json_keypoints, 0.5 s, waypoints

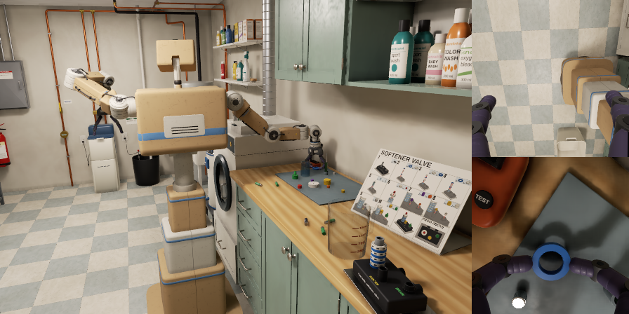R 37 -791 17, 6 -10 -99, -84 -54 0, 38, tips 0 -27 130, 0 27 130. L 365 366 276, 0 0 -100, 0 -100 0, 126, tips 0 75 146, 0 -74 147. Base. Camera -1753 241 642, 93 -28 -26, -29 -96 -2
{"right": {"points": [29.7, -778.7, 135.9, 61.6, -775.5, 16.7, 13.2, -806.8, 16.8], "thumb": [0.0, -26.8, 129.5], "index": [0.0, 27.4, 129.8]}, "left": {"points": [365.3, 366.2, 396.2, 365.1, 293.4, 276.1, 365.2, 439.5, 276.3], "thumb": [0.0, 74.6, 146.0], "index": [0.0, -74.0, 146.6]}, "base": [0.0, 0.0, 0.000]}

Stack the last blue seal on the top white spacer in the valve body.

{"right": {"points": [27.9, -755.6, 189.0, 62.0, -772.3, 73.2, 24.2, -793.5, 73.2], "thumb": [0.0, -25.8, 129.5], "index": [0.0, 24.9, 129.8]}, "left": {"points": [365.1, 366.5, 396.2, 364.9, 293.6, 276.1, 365.0, 439.7, 276.3]}}
